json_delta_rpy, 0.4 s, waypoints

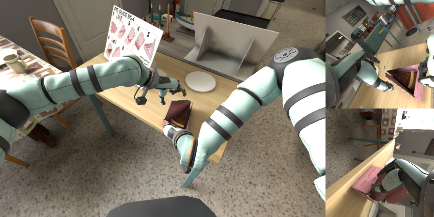R 415 -97 57, 57 -43 -70, 57 82 -3, 15, tips 12 20 105, 13 58 106, 5 37 63. L 484 -91 162, 3 -26 -97, -19 95 -26, 48, tips 12 2 104, 12 -80 105, 5 -37 62. Base. Head -6 45. Camera 140 -8 557, 61 -7 -79, -10 -99 1

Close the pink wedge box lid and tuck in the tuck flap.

{"right": {"position": {"x": 0.1, "y": -1.0, "z": -3.7}, "rotation": {"roll": 0.5, "pitch": 0.2, "yaw": -0.1}, "thumb": {"thumb_x": 13.0, "thumb_y": 0.1, "thumb_z": 0.0}, "index": {"index_x": -0.5, "index_y": 0.5, "index_z": 0.2}, "middle": {"middle_x": -0.1, "middle_y": 0.8, "middle_z": -0.4}}, "left": {"position": {"x": 24.3, "y": -4.4, "z": -11.0}, "rotation": {"roll": 3.5, "pitch": -2.1, "yaw": -15.7}, "thumb": {"thumb_x": 0.1, "thumb_y": -0.6, "thumb_z": -0.1}, "index": {"index_x": 0.1, "index_y": 0.2, "index_z": -0.1}, "middle": {"middle_x": 0.0, "middle_y": -0.2, "middle_z": 0.3}}, "base": {"forward": -0.1, "left": -0.1, "turn_left": 0.0}}
